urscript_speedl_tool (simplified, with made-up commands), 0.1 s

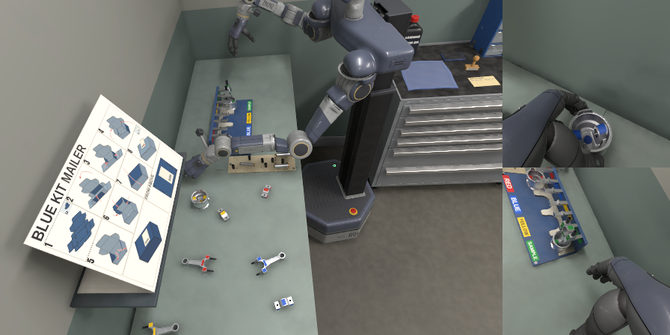R -113 832 1476, 22 97 14, -81 26 -53, 96, tips 15 -12 123, 21 106 124, 4 106 125, -13 107 122, -28 104 102. L -380 1041 885, -47 74 48, 71 0 71, 61, tips 14 -8 124, 24 -85 125, 6 -85 125, -10 -42 56, -22 -42 51. Base. Camera 1074, -7 77 64, 100 9 0

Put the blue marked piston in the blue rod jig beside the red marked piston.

right: speedl(in_tool([0.000, 0.000, 0.000, 0.00, 0.00, 0.00]), a=5)
right: rq_move(0)
right: set_thumb([0.000, 0.000, 0.000])
right: set_index([0.000, 0.000, 0.000])
right: set_middle([0.000, 0.000, 0.000])
right: set_ring([0.000, 0.000, 0.000])
right: set_little([0.000, 0.000, 0.000])
left: speedl(in_tool([0.069, 0.029, -0.115, 0.00, 0.00, 0.00]), a=5)
left: rq_move(131)
left: set_thumb([0.000, 0.000, 0.000])
left: set_index([0.000, 0.000, 0.000])
left: set_middle([0.000, 0.000, 0.000])
left: set_ring([0.000, 0.000, 0.000])
left: set_little([0.000, 0.000, 0.000])
set_base([0.000, 0.000, 0.00])
